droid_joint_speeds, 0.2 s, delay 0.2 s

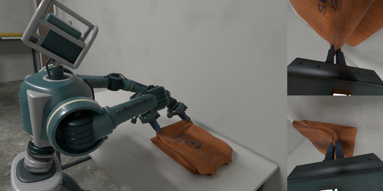R joints 99 -8 -117 77 -106 88 -111, 517 15 896, 47 -41 -78, -17 83 -54, 7. L joints 83 11 -100 44 84 -32 61, 747 61 895, 65 -31 -70, -16 84 -52, 8. Torso joints 368. Base. Camera -82 -803 1491, 48 80 -37, 87 -48 8

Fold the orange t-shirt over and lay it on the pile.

[-0.04, -0.08, -0.04, -0.09, -0.01, 0.03, -0.02, 0.95, -0.04, 0.05, 0.02, 0.04, -0.01, 0.08, 0.01, 0.96, 0.000, 0.000, 0.000, 0.00]
